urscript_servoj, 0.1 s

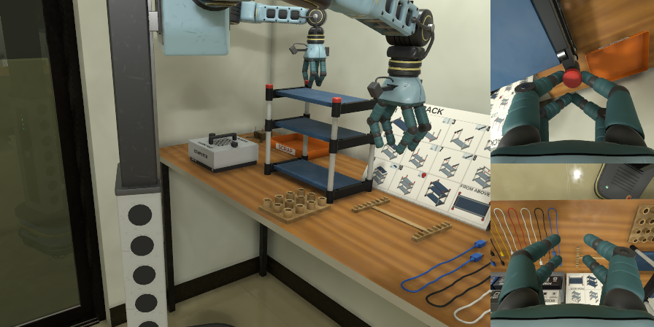R joints 89 81 -105 114 83 -75 -77, 402 -361 1061, 0 0 -100, -36 93 0, 32, tips 19 -24 131, 19 24 131, -19 24 131, -19 -24 131. L joints 69 61 -74 90 -98 87 116, 501 338 1081, -1 -3 -100, 2 100 -3, 16, tips 19 16 129, 19 -16 130, -19 -5 127, -19 4 126. Torso joints 882. Base. Camera -92 -1131 1297, 22 92 -31, 97 -23 1
servoj([1.5471, 1.4086, -1.8256, 1.9900, 1.4493, -1.3166, -1.3467]) # right
rq_move(182) # right
set_thumb([0.019, -0.024, 0.131]) # right
set_index([0.019, 0.024, 0.131]) # right
set_middle([-0.019, 0.024, 0.131]) # right
set_ring([-0.019, -0.024, 0.131]) # right
servoj([1.2047, 1.0613, -1.2955, 1.5641, -1.7145, 1.5119, 2.0297]) # left
rq_move(218) # left
set_thumb([0.019, 0.016, 0.129]) # left
set_index([0.019, -0.016, 0.130]) # left
set_middle([-0.019, -0.005, 0.127]) # left
set_ring([-0.019, 0.004, 0.126]) # left
set_torso([0.882])
set_base([0.000, 0.000, 0.0000])

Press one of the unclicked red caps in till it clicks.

servoj([1.5475, 1.4021, -1.8249, 1.9850, 1.4513, -1.3187, -1.3457]) # right
set_ring([-0.019, -0.025, 0.131]) # right
servoj([1.1879, 1.0552, -1.3033, 1.5517, -1.7234, 1.4889, 2.0248]) # left
rq_move(252) # left
set_thumb([0.019, -0.008, 0.117]) # left
set_index([0.019, 0.024, 0.103]) # left
set_middle([-0.019, 0.022, 0.107]) # left
set_ring([-0.019, -0.023, 0.106]) # left
set_base([0.000, 0.000, 0.0001])
